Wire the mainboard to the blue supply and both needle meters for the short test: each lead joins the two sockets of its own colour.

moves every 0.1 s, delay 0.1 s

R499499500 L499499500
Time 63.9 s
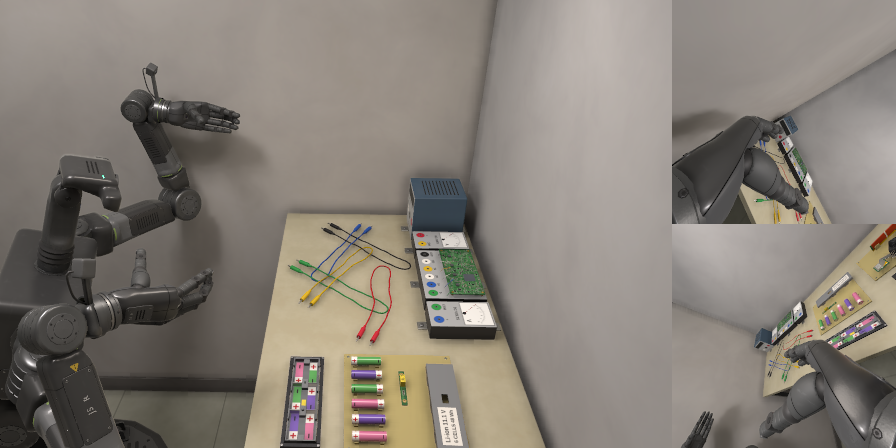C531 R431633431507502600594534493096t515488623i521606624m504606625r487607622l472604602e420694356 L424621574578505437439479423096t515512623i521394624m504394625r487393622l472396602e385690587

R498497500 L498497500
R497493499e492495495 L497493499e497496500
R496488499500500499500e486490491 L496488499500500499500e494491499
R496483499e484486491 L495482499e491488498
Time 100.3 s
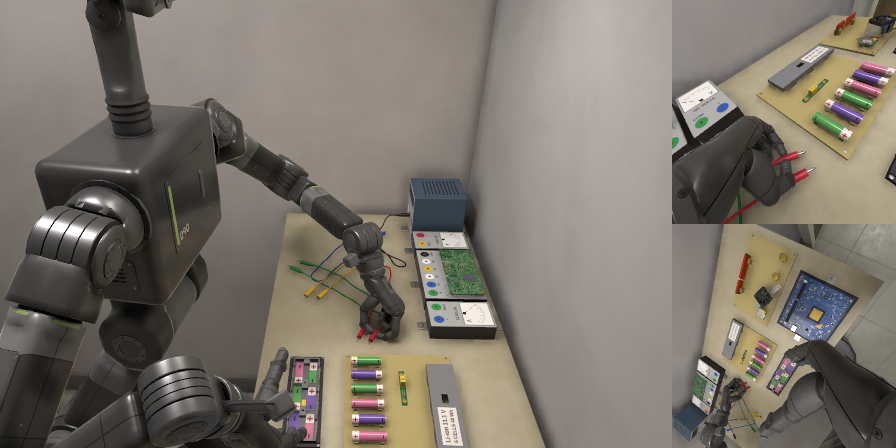C531 R484645371534529590517592464096t515488623i521606624m504606625r487607622l472604602e397651332 L522709467470591470412487546001t518466606i519445609m507455564r490458557l478459552e467653555

L502483508500496500500
L502477517500491499500
L502477530499484497500
L503480541499477495500
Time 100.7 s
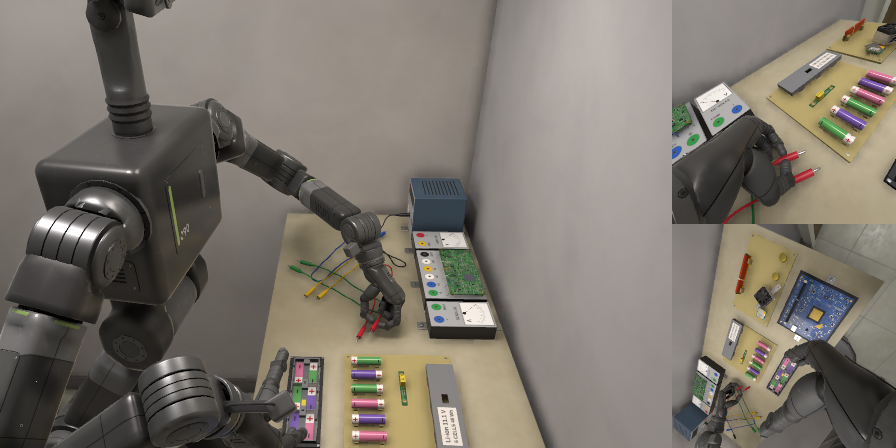C531 R484645371534529590517592464096t515488623i521606624m504606625r487607622l472604602e397651332 L523703469472591469410487541001t518466606i519445609m507455564r490458557l478459552e466651557

L504488550499473494500i501505497m500500499r499499499
L505493555500471493500t500494497i501506496l500499499
L505498559501470493500t500493497i501507496
L506499558501470493500t501492496i501508495m500500499
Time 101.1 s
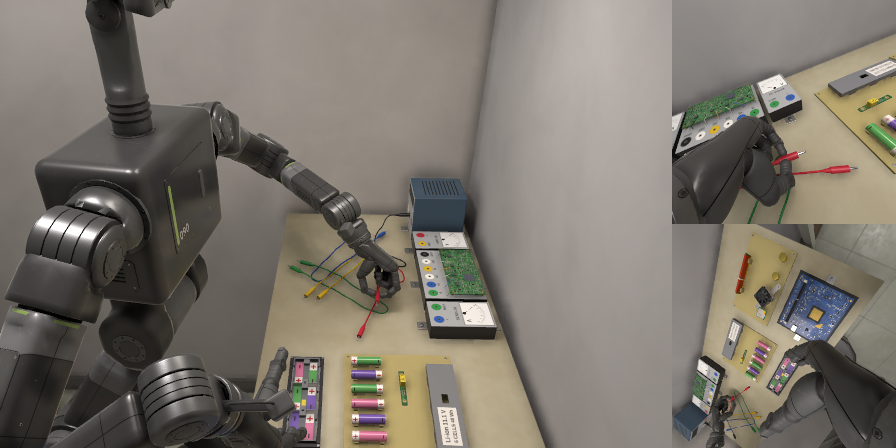C531 R484645372534529590517592464096t515488623i521606624m504606625r487607622l472604602e397651332 L525698490495592461400496503001t518466606i519445608m507455564r490457556l478458551e454644569

L506501559502470494500t501491496i502509495
L506501558503470494500t501490495i502509494
L506501559504470495500
L506501558504470495500i501510494e479505499
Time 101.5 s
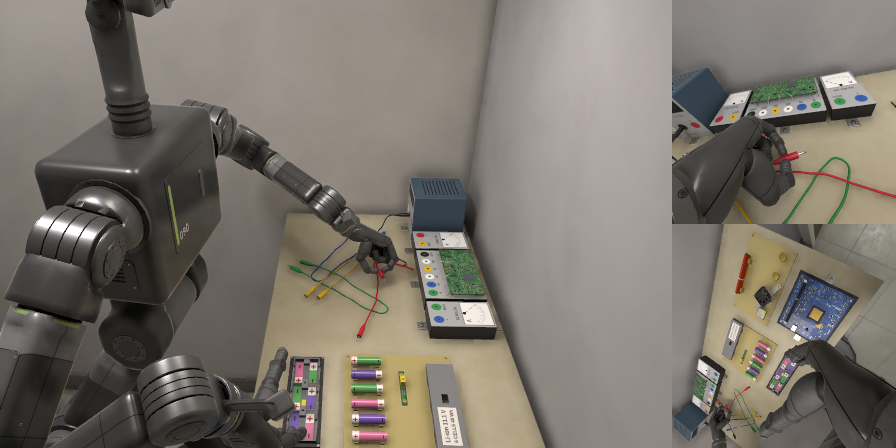C531 R484645372534529590517592464096t515488623i521606624m504606625r487607622l472604602e397651332 L528697513518592466407505464000t518465606i519445609m507455563r489457556l478458551e441641574

L506501558505469495500e483508496
L506501558506469496500
L506501558506469496500
L507501558506469497500
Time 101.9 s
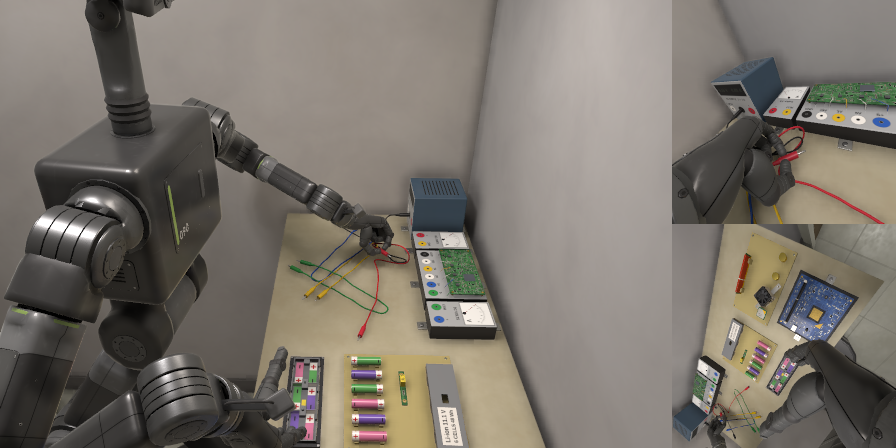C531 R484645372534529590517592464096t515488623i521606624m504606625r487607622l472604602e397651332 L531697537535592483429514431000t518466606i519445609m507455563r489457556l478458551e434643573

L508502558506469498500e504519487
L511501556507470498500e513519486
L515501550507469499500e523522481
L517501540507470499500
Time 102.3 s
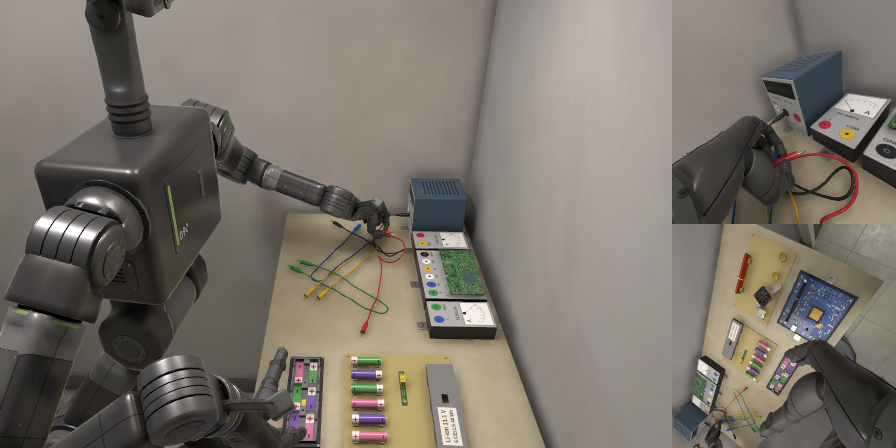C531 R484645372534529589517592464096t515488623i521606624m504606625r487607622l472604602e397651332 L535697560541591506463523410000t518466606i519445609m507455563r489457556l478458551e434650569

L518501527506473500500
L517501516505479501500
L513500507504486501500
L508500502502493501500t501492496i502508495
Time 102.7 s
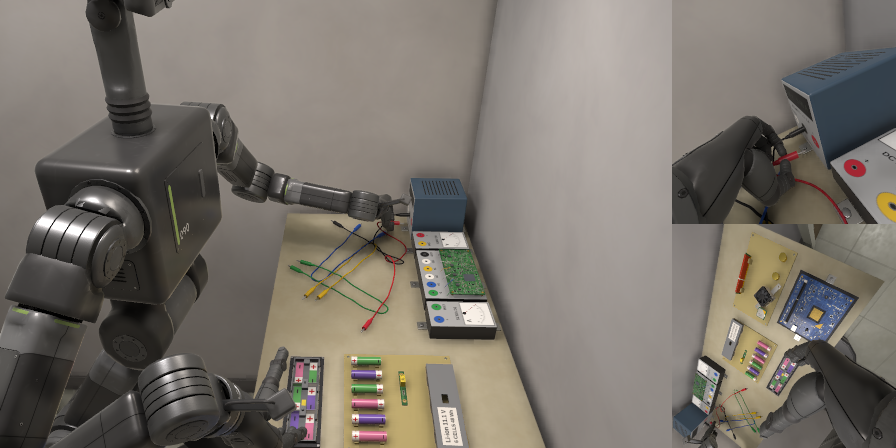C531 R484645372534529589517592464096t515488623i521606624m504606625r487607622l472604602e397651332 L541698572536590526495530405000t518466606i519445609m507455563r489457556l478458551e446658559

L503500499t501495498i501506497r500499499
Lt501496498i501505497
Lr501500500
Lm500500501r500500501
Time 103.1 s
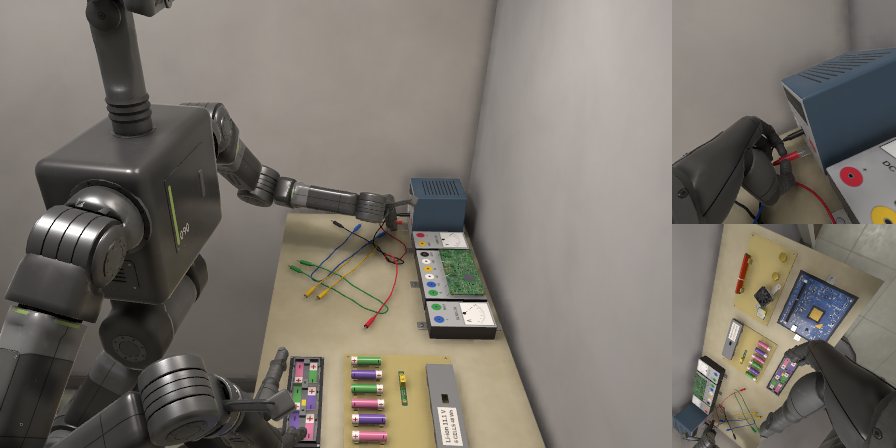C531 R484645372534529590517592464096t515488623i521606624m504606625r487607622l472604602e397651332 L542698572534590528498531405001t518466607i519445609m507455563r490457556l478458551e450660556

L501500500
hold
hold
hold
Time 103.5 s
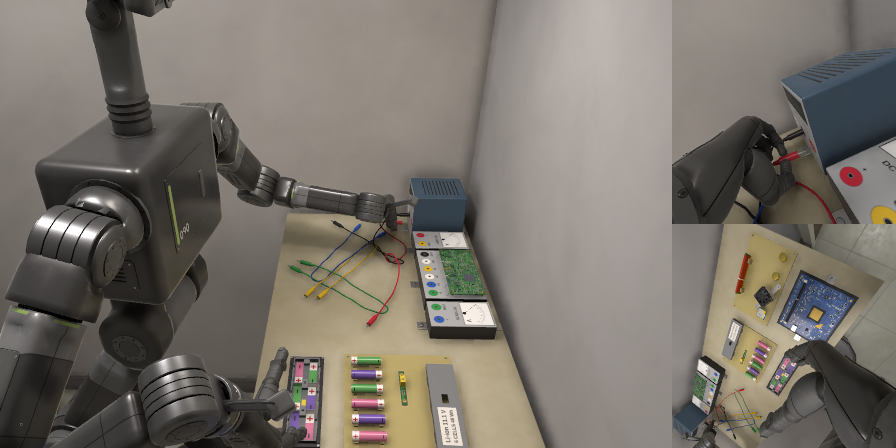C531 R484645372534529590517592464096t515488623i521606624m504606625r487607622l472604602e397651332 L543698572534590528498531405001t518466607i519445609m507455564r490457557l478458551e450660556

hold
hold
hold
hold
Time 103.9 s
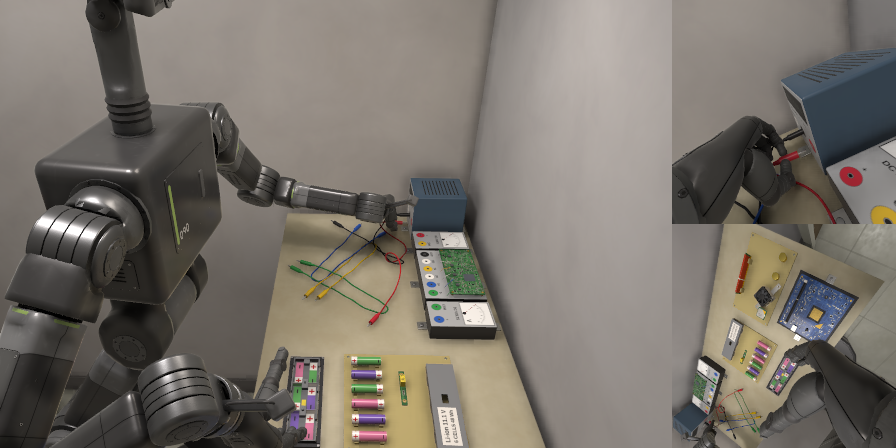C531 R484645372534529590517592464096t515488623i521606624m504606625r487607622l472604602e397651332 L543698572534590528498531405001t518466607i519445609m507455564r490457557l478458551e450660556

hold
hold
hold
hold
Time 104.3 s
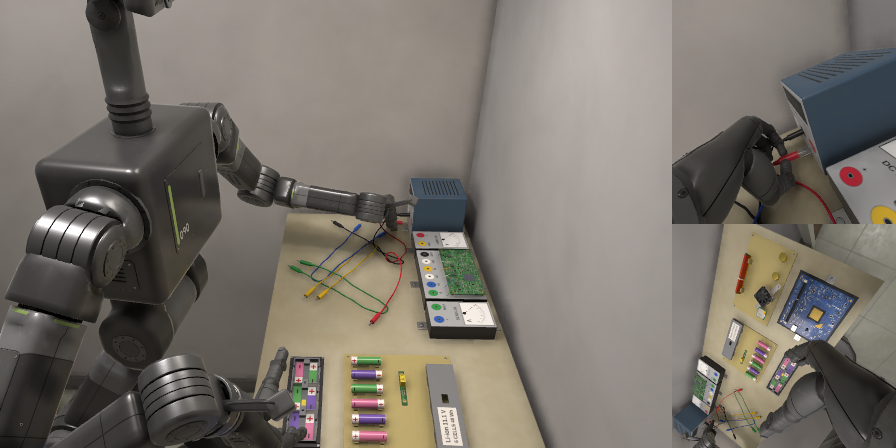C531 R484645372534529590517592464096t515488623i521606624m504606625r487607622l472604602e397651332 L543698572534590528498531405001t518466607i519445609m507455564r490457557l478458551e450660556

hold
L503498500500501500500
L506497501500502500500
L507497501
L507498500
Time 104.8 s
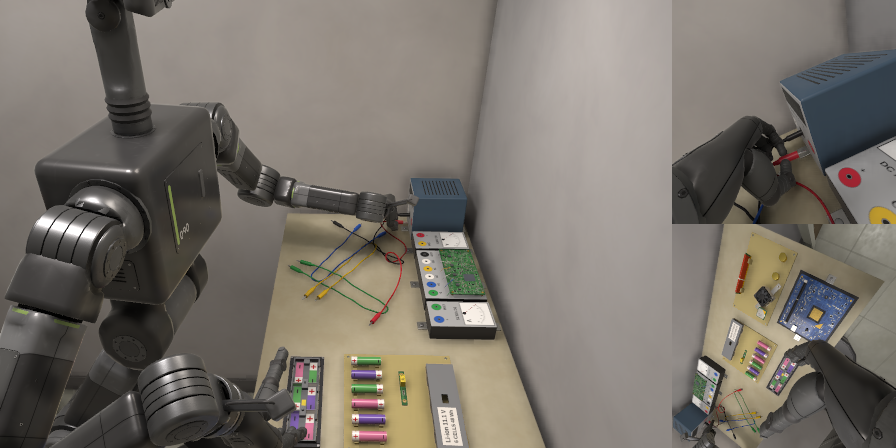C531 R484645372534529590517592464096t515488623i521606624m504606625r487607622l472604602e397651332 L543697572535590528497531405001t518466607i519445609m507455564r490457557l478458551e450660556

L506499499
L505500500
L504500500
L504500500
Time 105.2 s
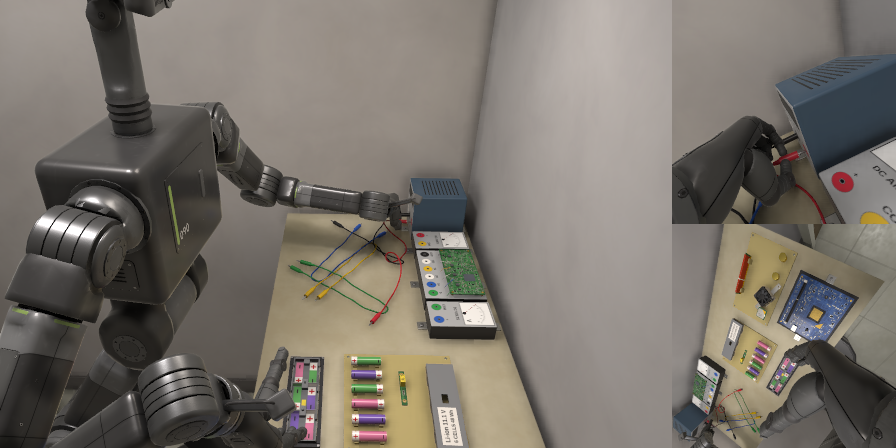C531 R484645372534529590517592464096t515488623i521606624m504606625r487607622l472604602e397651332 L546697572535590528496531405001t518466607i519445609m507455564r490457557l478458551e452660556

hold
hold
L502499499t501494498i501506496
Lt501495498i500505497
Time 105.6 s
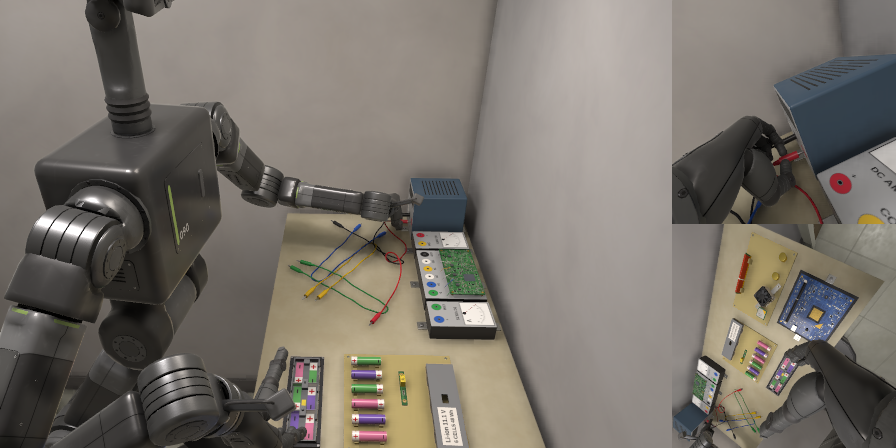C531 R484645372534529590517592464096t515488623i521606624m504606625r487607622l472604602e397651332 L546697572535590528497531405001t518466606i519445608m507455564r490457557l478458551e453660555

Lt501494497i500506496m500500499r500500499
Lt501493497i501507496
Lt501495498i501504497
Lt501494498i501505497
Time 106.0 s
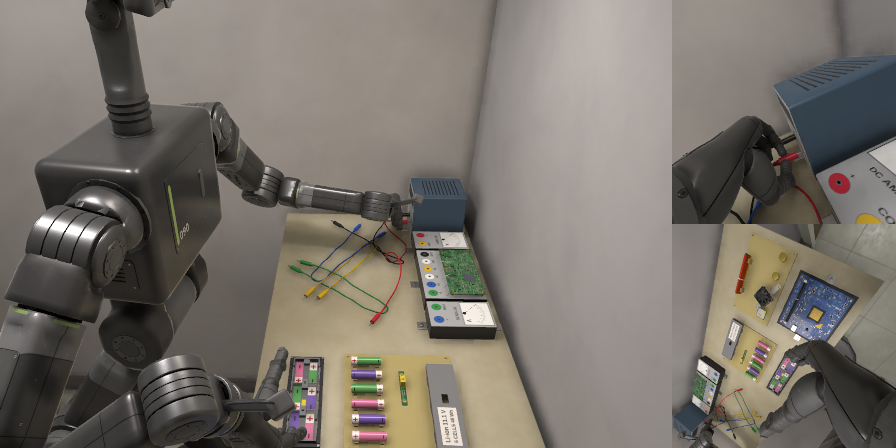C531 R484645372534529590517592464096t515488623i521606624m504606625r487607622l472604602e397651332 L547697572535590528496531405001t518466607i519445608m507455563r490457556l478458551e453660555

Lt501493497i501506496
Lt501495498i501505497
L503500500t501492496i501507495
L505500500i501508495
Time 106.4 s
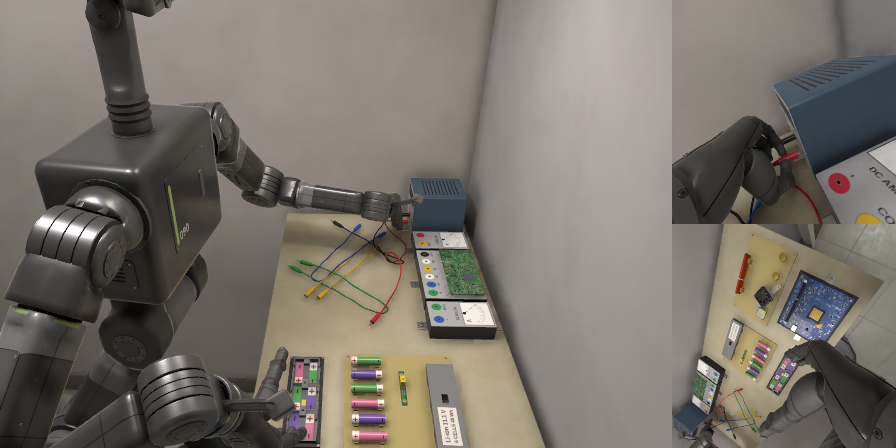C531 R484645372534529590517592464096t515488623i521606624m504606625r487607622l472604602e397651332 L547697572535590528496531405001t518466607i519445608m507455563r490457556l478458551e453660555

L506500499t502491496i502509495
L507500498t502489494i502510493
L507500498t502487493i503512492
L508500497t502485492i501514490
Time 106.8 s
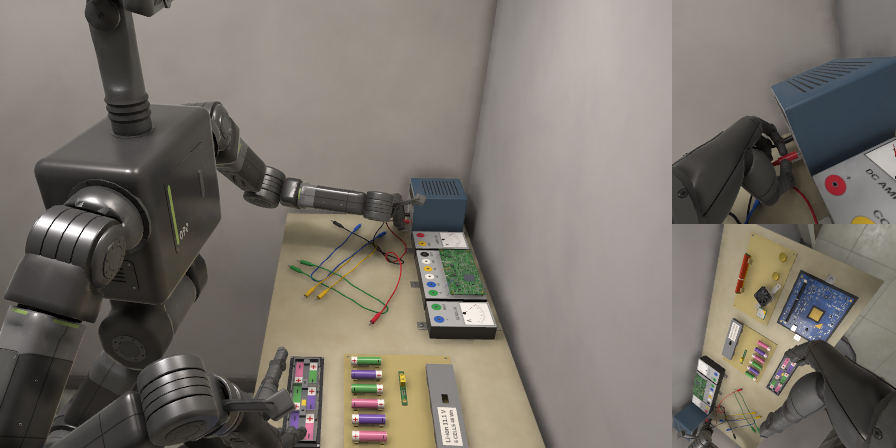C531 R484645372534529590517592464096t515488623i521606624m504606625r487607622l472604602e397651332 L548697572535590528497531405001t518465606i522445608m507455563r490457556l478458551e454660554

L508501496t503484491i501516488
L508500497t504482490i504517488
L509500496
L510500496i504517488
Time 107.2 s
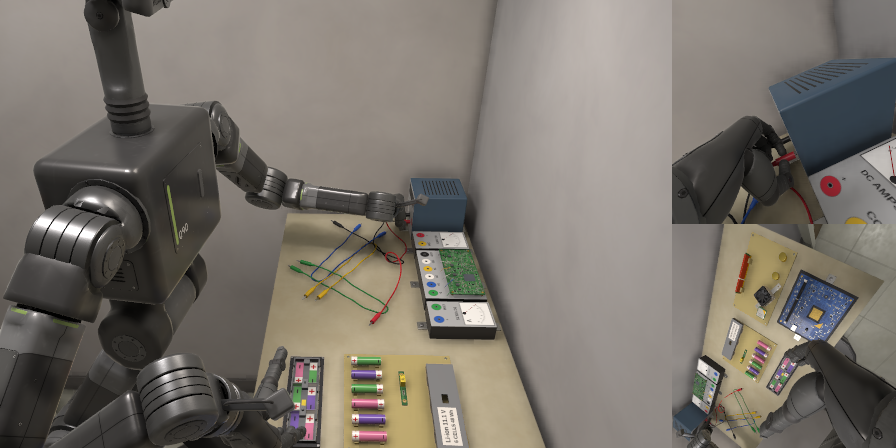C531 R483645372534529590517592464096t515488623i521606624m504606625r487607622l472604602e397651332 L549697571534590528497531405000t516465606i519445608m507455563r490457556l478458551e456660553

L512500495500501499500
L512499495
hold
L508498495
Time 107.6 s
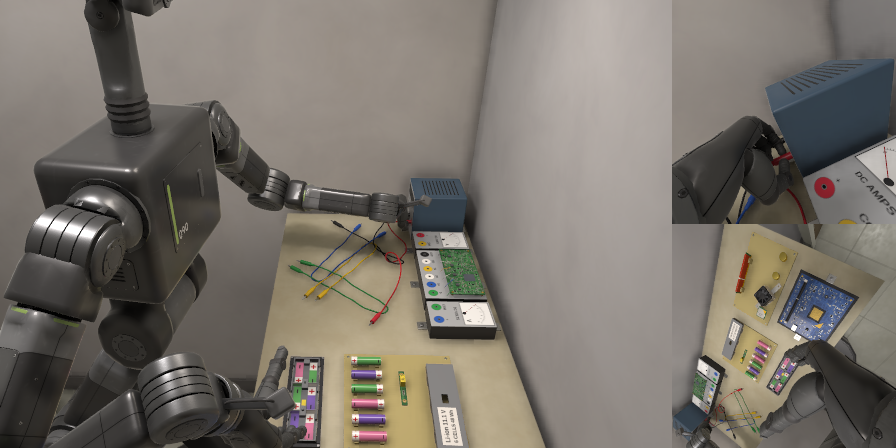C531 R484645372534529590517591464096t515488623i521606624m504606625r487607622l472604602e398651332 L551697571535589528497531405000t517464606i518444609m507455563r490457556l478458551e457661552

hold
hold
L502498496t503484490e499498504
L497498496t502488493i503514491
L496498497t501496498i501505497
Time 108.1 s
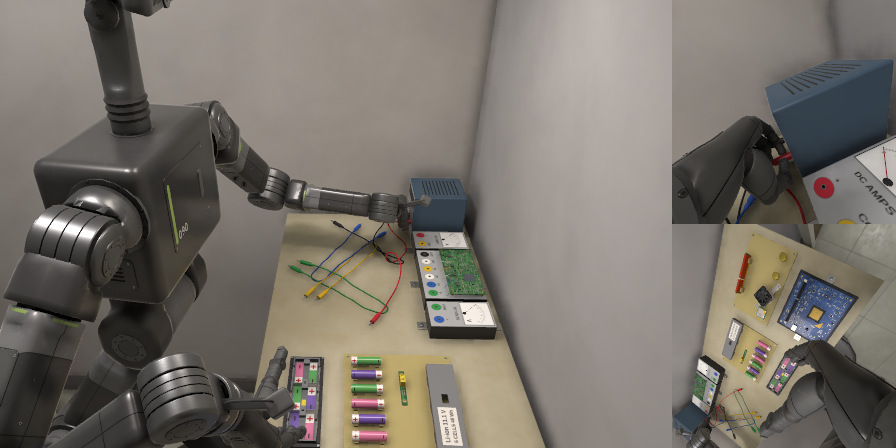C531 R484645372534529589517592464096t515488623i521606624m504606625r487607622l472604602e398651332 L551697571535589528497531405000t517463606i518444609m507455563r490457556l478458551e457660552

Lt500501500i500500499
Lt499502500i500499500
Lt499503500i500499499
Lt500503500i500498499
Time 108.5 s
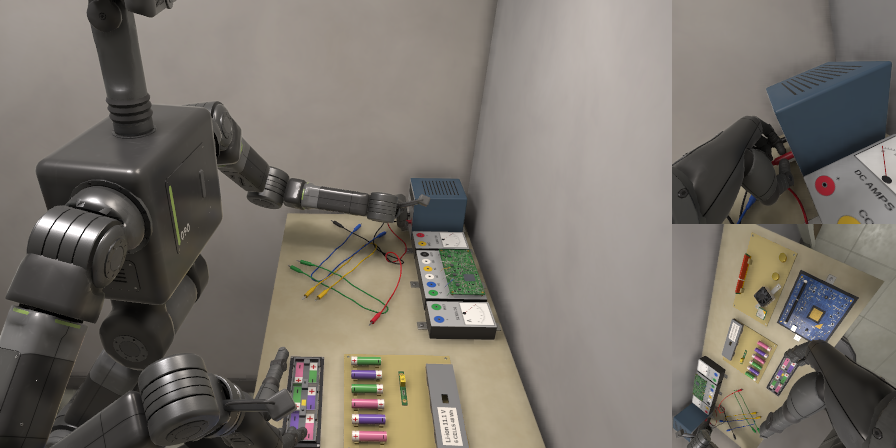C531 R484645372534529589517592464096t515488623i521606624m504606625r487607622l472604602e397651332 L550697570536589528496531405001t517464606i518442610m507455563r490457556l478458551e456660554

Lt500506501i499494499m500501502r500501501l500501501
Lt500505500i499493498m500501506r500500503
Lt501503500i500496499m500502507r500501504l501502505
Lm500501507r500503505l501501503
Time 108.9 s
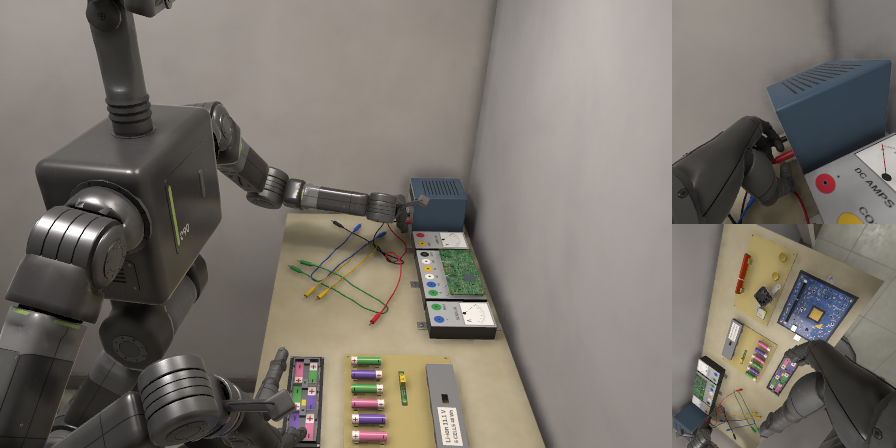C531 R484645372534529589517592464096t515488623i521606624m504606625r487607622l472604602e397651332 L550697570535589528496531405009t516470607i517435608m507456567r490457558l478459552e456660554

Li500501500m499500505r500502506l501501506
L501498499m499499504
L502496498r500499503l500501504
L501492497r500500502
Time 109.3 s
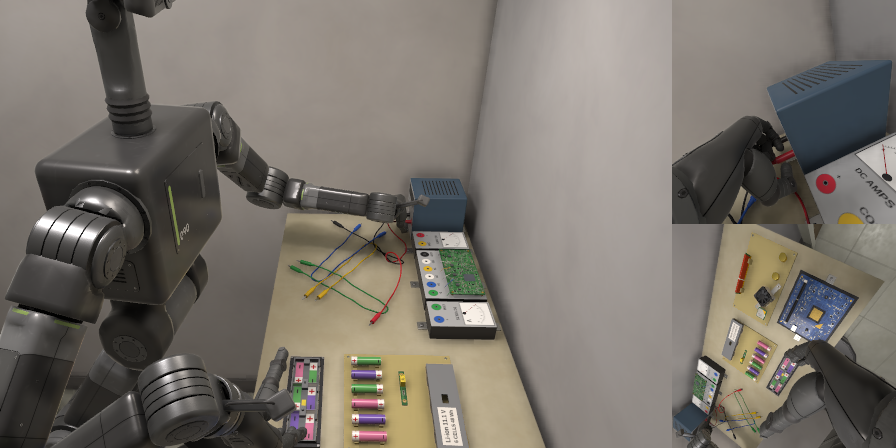C531 R484645372534529590517592464096t515488623i521606624m504606625r487607622l472604602e397651332 L550697570535589528496531405010t517470606i518435608m506457573r490460564l479461558e456660554

L498490495
L493489490499504500500
L488490484499509500500l501500500
L485493477498517500500
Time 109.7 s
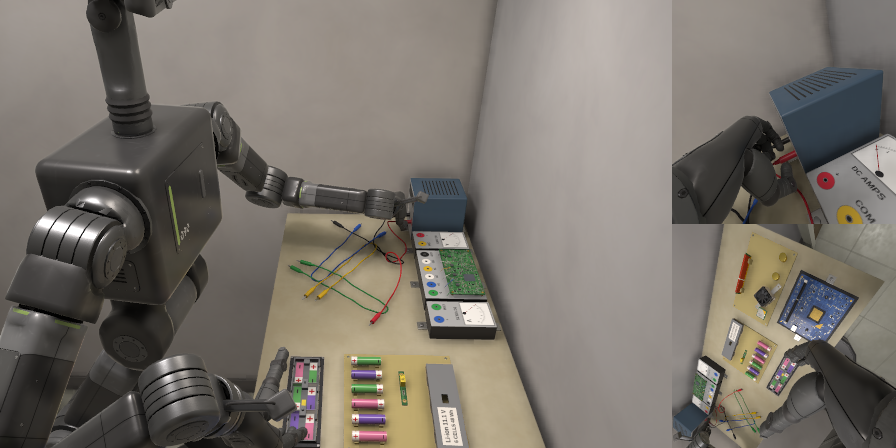C531 R484645372534529590517592464096t515488623i521606624m504606625r487607622l472604602e397651332 L549693567536590526493530405010t517470606i518435608m506456574r490460566l478461559e455660554

L484495469497524500500e469486524
L486498461495529500500e470482525
L489500456495531501500e476480523
L492502454495532502500
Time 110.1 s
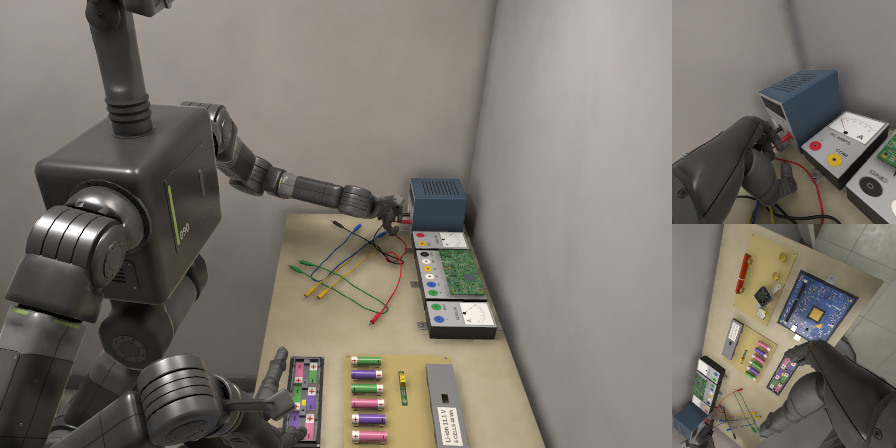C531 R484645372534529590517592464096t515488623i521606624m504606625r487607622l472604602e397651332 L543691556542590512468527409010t517470606i518435608m506456574r490460566l479461559e444655562

L494503455495531502500
L493503455495531502500
L492503456496531502500e497476517
L491503455496532503500
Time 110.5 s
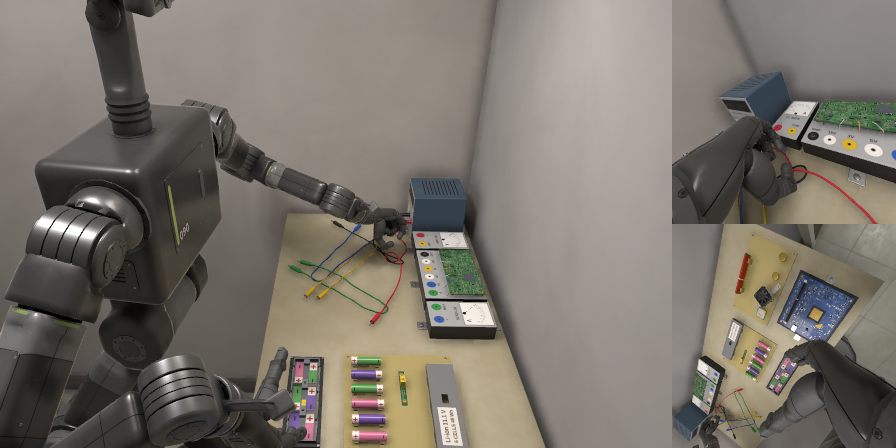C531 R484645372534529590517592464096t515488623i521606624m504606625r487607622l472604602e397651332 L540693537539591489432521429010t517470606i518435608m506456574r490460566l479461559e439648569

L492503456496532503500
L492503456497532504500
L493502456498531504500
L493502455498531504500
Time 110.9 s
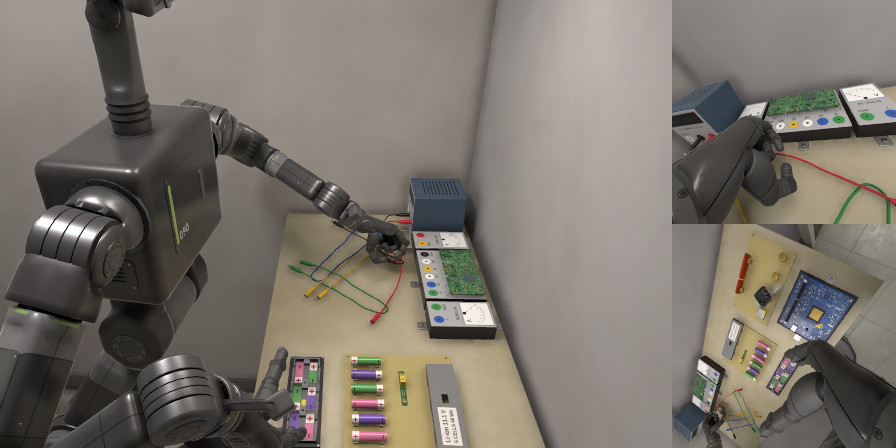C531 R484645372534529590517592464096t515488623i521606624m504606625r487607622l472604602e397651332 L535694517524592469406514469010t517470606i518435608m506456574r490460566l479461559e441639575

L493503455498531505500
L492504455498532505500
L493506455499532505500
L493510458500532505500
